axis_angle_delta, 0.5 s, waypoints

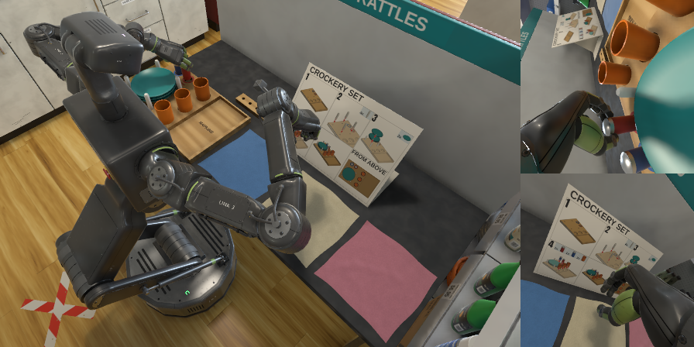R 413 -286 1020, 0 1 -100, 98 -18 0, 21, tips 15 29 124, 24 65 125, 7 65 125, -10 40 66, -21 39 59. L 404 368 901, 55 22 -81, -37 93 0, 29, tips 16 -24 124, 24 -68 125, 6 -68 125, -10 -41 58, -22 -41 53. Base. Camera -82 -699 1753, 37 44 -82, 77 -64 0

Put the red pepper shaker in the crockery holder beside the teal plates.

right position: 0.0 0.0 0.0; rotation: 0.81 0.58 -0.03 0.1; gripper: 2.1; thumb: 0.0 0.0 0.0; index: 0.0 0.0 0.0; middle: 0.0 0.1 -0.1; ring: 0.0 0.0 -0.1; little: 0.0 0.0 0.0
left position: 0.2 -0.2 -0.6; rotation: 0.77 -0.64 -0.01 1.3; gripper: 1.4; thumb: 0.0 -0.7 -0.1; index: 0.0 0.3 -0.1; middle: 0.0 0.3 -0.1; ring: 0.0 0.0 0.0; little: 0.0 0.0 0.0
base: 0.0 0.0 0.0
